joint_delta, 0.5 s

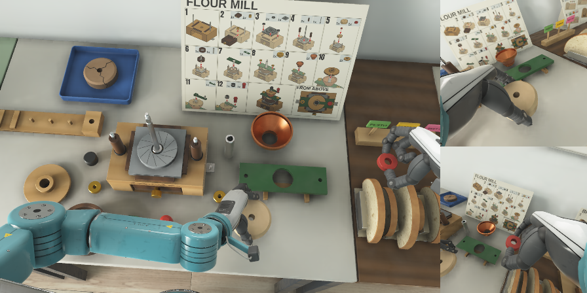R joints 60 99 -65 109 114 -40 10, 409 -414 258, -1 47 -88, 100 -1 -1, 18, tips 17 23 106, 17 68 108, 7 45 65. L joints 46 -4 -91 92 4 -74 104, 343 -190 56, -2 -42 -91, -100 5 0, 85, tips 15 4 125, 24 -98 127, 6 -96 125. Torso joints 408. Base. Camera 119 -123 918, 42 1 -91, 6 -100 2

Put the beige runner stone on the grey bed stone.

R500500500501499500501496t499501499i501496499m500500500 L512514514532516482488485t501475502i500510502m500515499
